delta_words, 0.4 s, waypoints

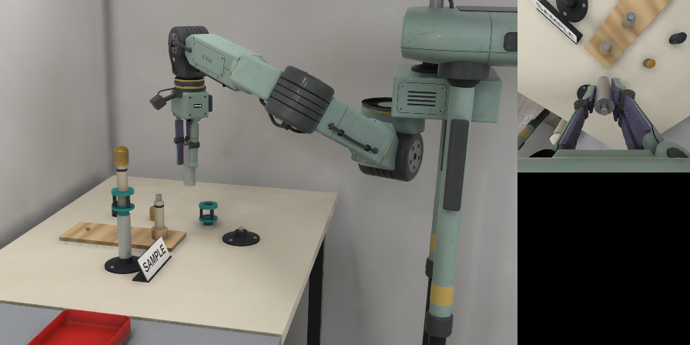R -144 399 1506, -1 100 0, -48 -1 88, 24. Base. Camera 584, 0 28 96, 100 -1 0

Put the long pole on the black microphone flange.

R right 97 down 49 near 4 ccw 18 close 12 B500500500
